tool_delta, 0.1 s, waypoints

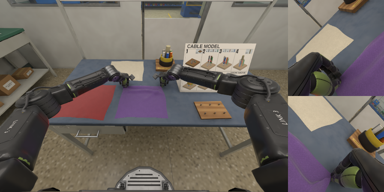R 127 506 558, 0 100 5, -21 -5 98, 0, tips 13 43 125, 17 50 125, 4 48 126, -12 47 122, -27 49 109. L -126 507 549, 1 100 5, -21 6 -98, 0, tips 16 -45 122, 22 -57 125, 4 -55 124, -13 -52 122, -28 -54 109. Base. Head 0 48. Camera 1322, 0 74 67, 100 0 0

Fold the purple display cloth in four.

R494507502501500500500t505526489i502485494m501493496r500500500l500501500 L497495502500500500500t501485493i499512496m500503499r500499500l500500500 B501500500
